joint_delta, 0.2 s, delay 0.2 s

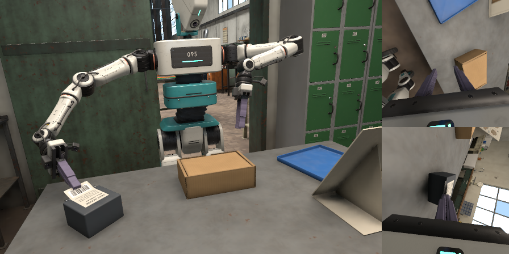R joints 64 60 -108 40 22 51 -30, 623 -500 90, 78 48 -40, 31 26 92, 0. L joints 98 52 -110 130 -111 60 -17, 411 130 151, 30 -24 -92, 93 -16 34, 55. Torso joints 394. Base. Camera 1388 -295 460, -94 20 -28, 23 97 -6

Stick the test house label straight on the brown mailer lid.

R590583481616426459556499 B500500500
